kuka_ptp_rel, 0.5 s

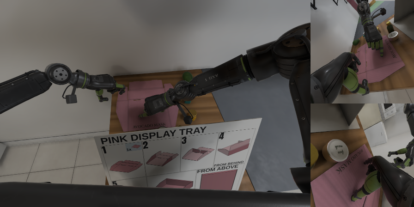R joints 97 16 -136 99 -25 5 75, 426 31 12, 37 17 -91, -40 92 1, 75, tips 14 -15 122, 15 106 123, 6 44 75, -10 40 66, -22 39 60. L joints 57 64 -70 106 101 -44 -39, 450 195 90, 7 -16 -99, -40 90 -17, 33, tips 16 -14 109, 15 -80 109, 6 -43 75, -10 -40 66, -21 -39 59. Torso joints 459. Base. Head 2 56. Camera 93 4 576, 56 2 -83, 3 -100 0

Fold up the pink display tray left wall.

R: PTP_REL {A1 0.03, A2 -0.01, A3 -0.02, A4 0.06, A5 0.01, A6 -0.05, A7 0.00}
R: GRIP(59.2)
R: SET_thumb({thumb_x 1.5, thumb_y 2.7, thumb_z 1.1})
L: PTP_REL {A1 -6.06, A2 -5.43, A3 -0.31, A4 -8.91, A5 1.42, A6 3.04, A7 -9.71}
L: GRIP(32.8)
